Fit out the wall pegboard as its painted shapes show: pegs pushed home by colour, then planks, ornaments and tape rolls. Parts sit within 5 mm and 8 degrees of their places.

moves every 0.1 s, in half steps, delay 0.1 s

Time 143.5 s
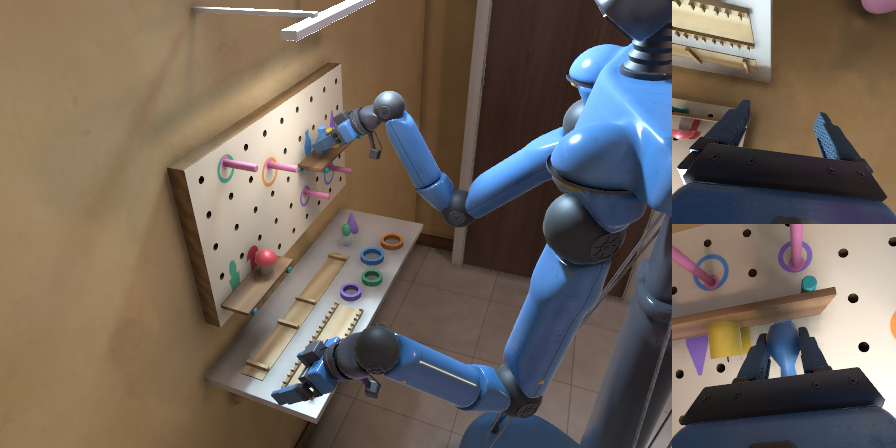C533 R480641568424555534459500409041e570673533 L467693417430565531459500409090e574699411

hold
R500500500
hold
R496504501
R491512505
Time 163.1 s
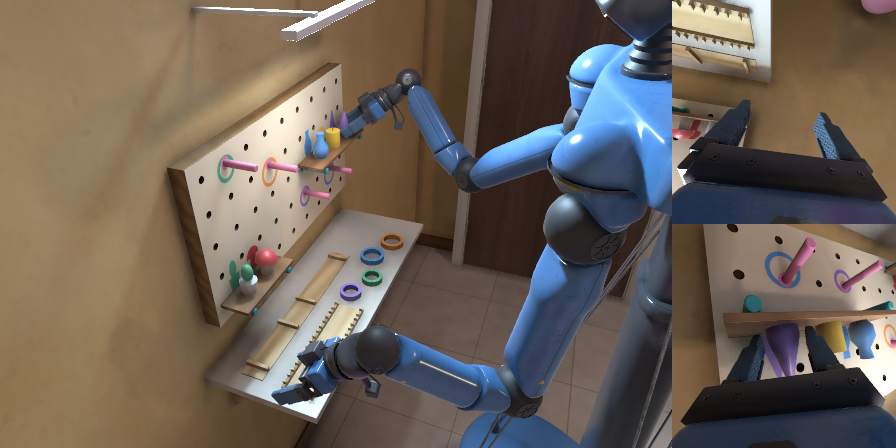C533 R495646605417555491510500401057e584666565 L467693417430564531459500409090e574699411

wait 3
R528494502 L508504525499498498500
R556488505 L519510553498496494497
R578490509500504500500 L531514576498496492500
R591500509501510497500 L537516591497496490500
R585532502501520496500 L539518597496494489500
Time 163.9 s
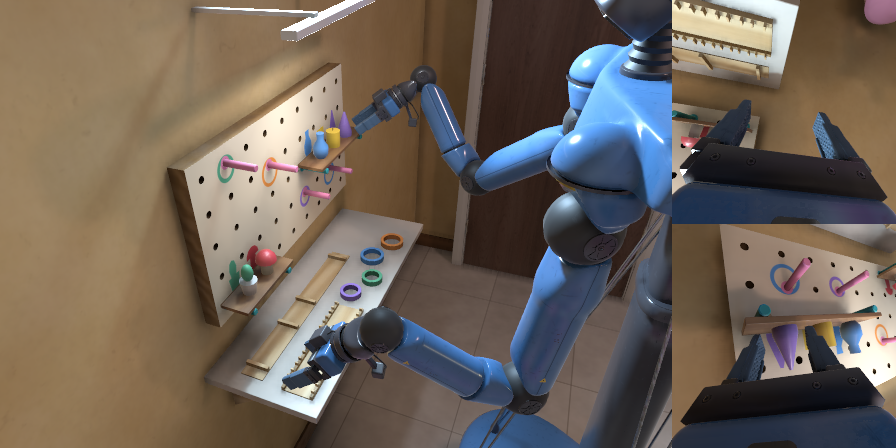C533 R508644606417555493508500400057e589669566 L472696429432568528462500408087e578700413

R572562494498530494500 L539518595498494488500
R564580490498532492500 L537520595498494488500
R563586488499528492500 L537522595498496488500
R563588486500524494500 L537520597496496489497
R563590486498522494500 L540518599496494489500
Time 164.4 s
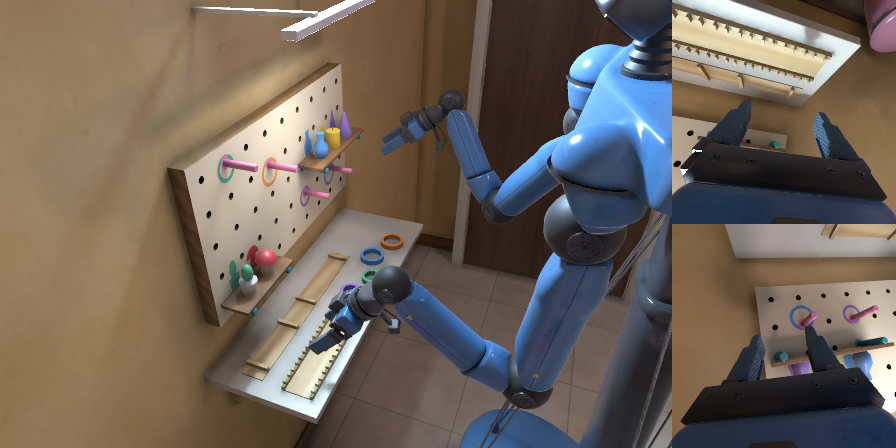C533 R528663604421560514482500402057e603685553 L482702456439576522467501406087e581700416

R563588486498522494500 L539518597498494488500
R561586487498520494500 L537518597498496488500
R555578487499516496500 L537518597498496488500
R546568487501514496500 L539520597496496487497
R537554490501512496500 L539520595496496487500
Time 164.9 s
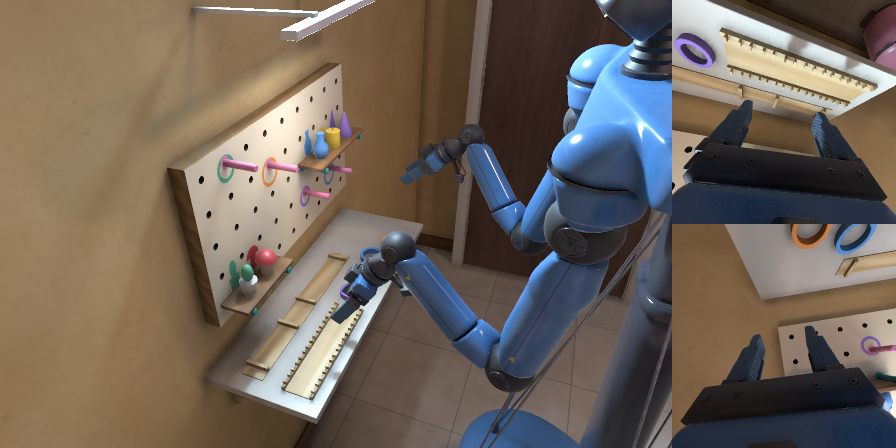C533 R544686600428563528464500407057e619697532 L493707483446583516473501404081e575699424

R527542493499508498500 L537518597498494488500
R515524495 L537518597498494488500
R504508499500502500500 L539518597496496489500
L537518597496496489500
R500498500 L537518597498494488497
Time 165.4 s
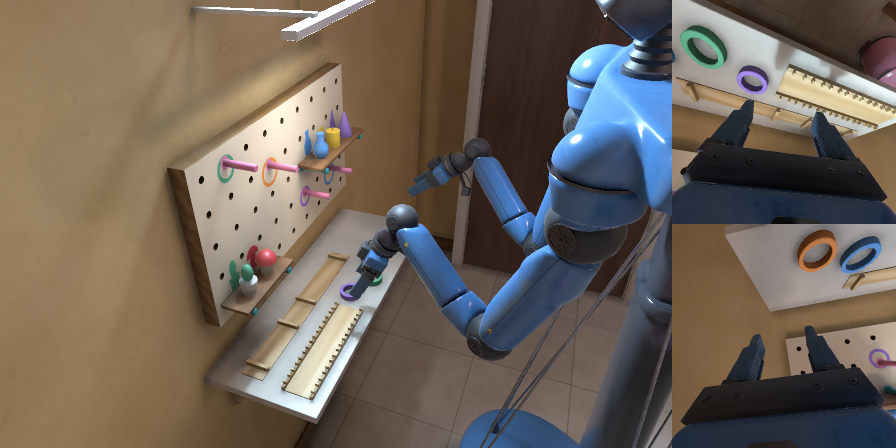C533 R549694599430564532459500409057e625699523 L503712510455589510478500402081e569694441

L539518597498494488500
L538520593498496488500
L529526585499496490500
L521532573499496492500
L511534549500498494500
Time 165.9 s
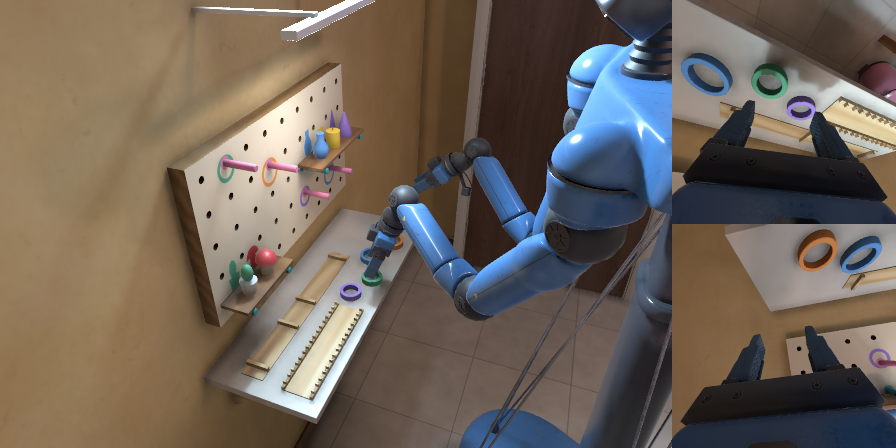C533 R549693599430564532459500409057e625699523 L513719535464593506484500401078e566685460

L502530525
L497518509
hold
L499500498
hold
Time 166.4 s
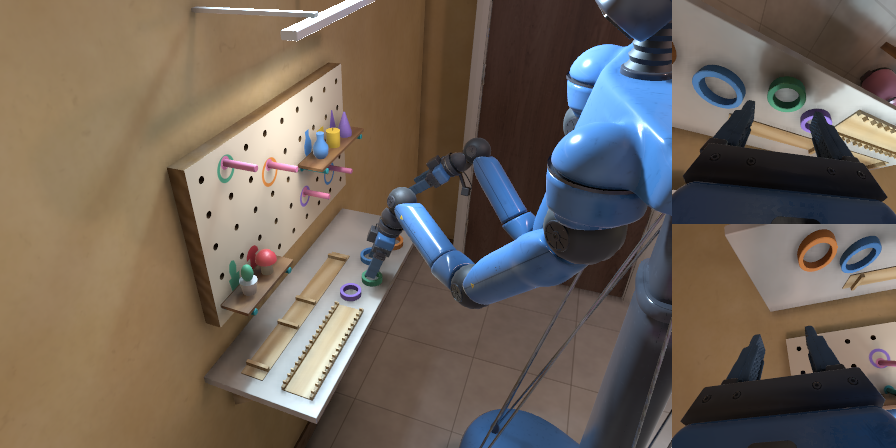C533 R549693599430564532459500409057e625699523 L513724540466594505484500401078e565681465

R500500500 L500502500
L500514500
L499528498
L499534498
L499536498
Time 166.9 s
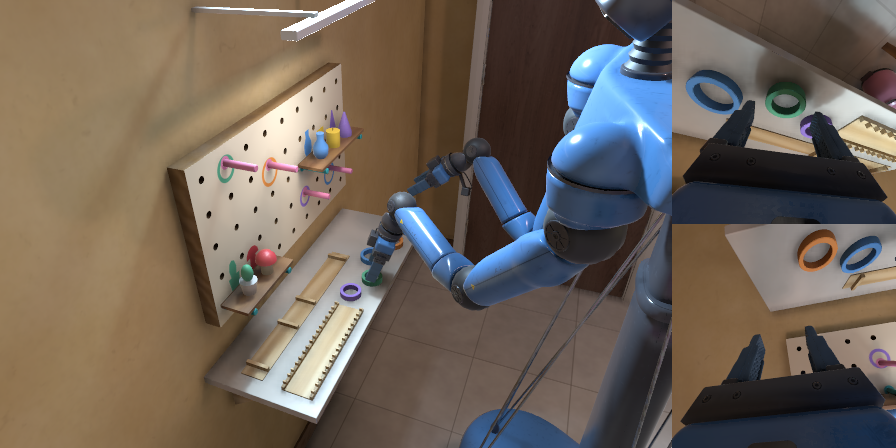C533 R549693599430564532459500409057e625699523 L513728540466594506484500401078e565681464

L500530500
L500522500
L500512500
hold
hold
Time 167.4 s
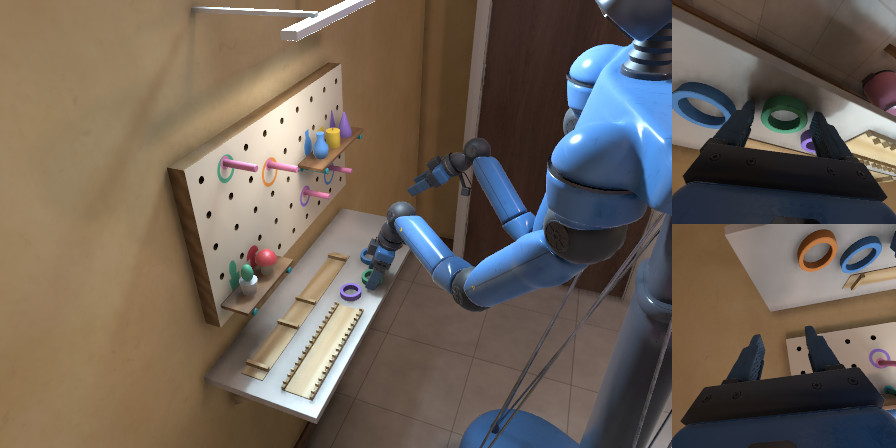C533 R549693599430564532459500409057e625699523 L513735540466594506484500401078e565682464

L502498499500500500476
hold
hold
hold
hold
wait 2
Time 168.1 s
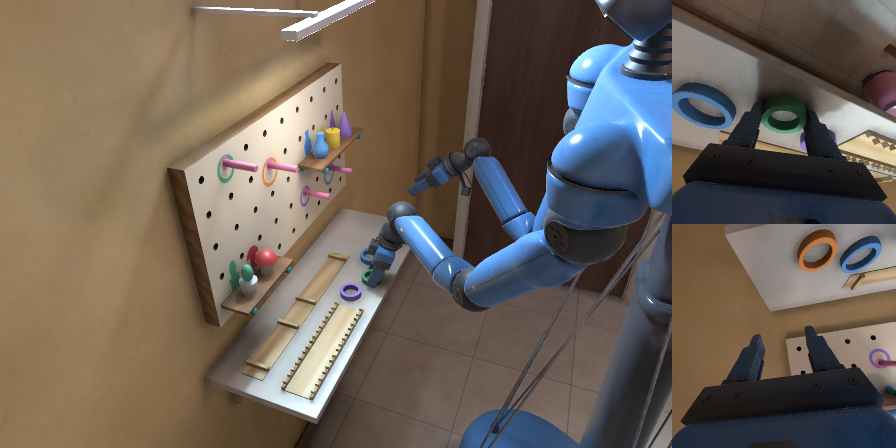C533 R549693599430564532459500409057e625699523 L513735540466594506484500401058e565682464

hold
L497472497501500502500
L491442492502500506500
L481422481506500513500
L471412469509500520500
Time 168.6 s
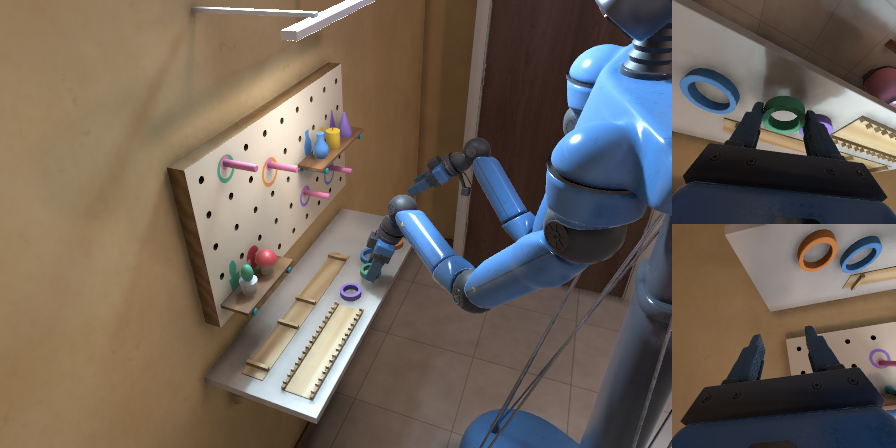C533 R549693599430564531459500409057e625699523 L512726539463593507484501401056e566682463

L462406460513500527500
L456408453514500531500
L455410449515500533500
L453410450515498535500
L452410448514498538500
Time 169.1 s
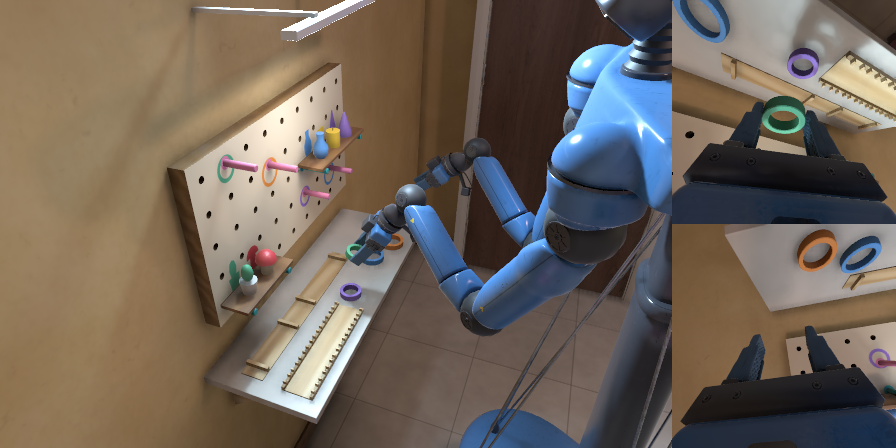C533 R549693599430564531459500409057e625699523 L501701527440578518482509402056e568689453

L452410448514500538500
L455408449515500535500
L455406449515500535500
L455408449515500535500
L456408449515498535500
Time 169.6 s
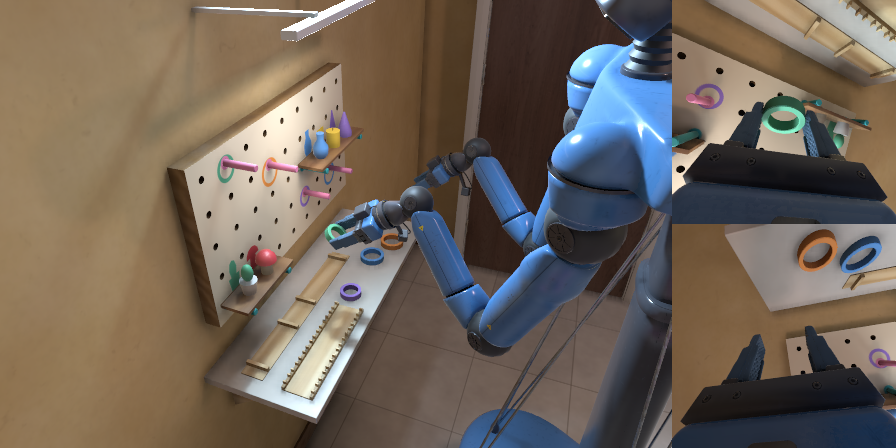C533 R549693599430564531459500409057e625699523 L488676513418550528478517404056e570693443

L458406448516498537500
L458406446516500537500
L458406446515500535500
L458406448515500535500
L460406448515500535500
